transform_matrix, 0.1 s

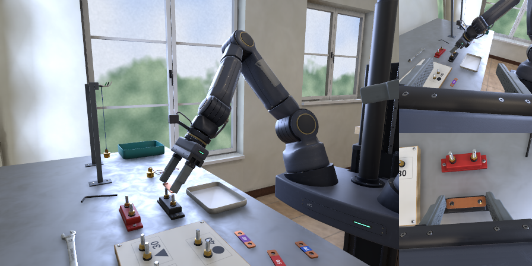R 530 -277 74, 59 -12 -80, -19 -98 0, 69. L 436 146 308, 8 -97 -24, -100 -9 3, 110. Camera 857 263 316, -61 -77 -18, -78 62 -2
right matrix: 0.781 -0.195 0.593 0.530 -0.155 -0.981 -0.118 -0.277 0.605 0.000 -0.796 0.074; gripper: 0.069
left matrix: 0.052 -0.996 0.077 0.436 -0.232 -0.087 -0.969 0.146 0.971 0.033 -0.236 0.308; gripper: 0.110

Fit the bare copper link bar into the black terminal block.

right matrix: 0.781 -0.193 0.594 0.530 -0.153 -0.981 -0.117 -0.277 0.605 0.000 -0.796 0.074; gripper: 0.065
left matrix: 0.051 -0.996 0.077 0.436 -0.232 -0.087 -0.969 0.146 0.971 0.031 -0.236 0.308
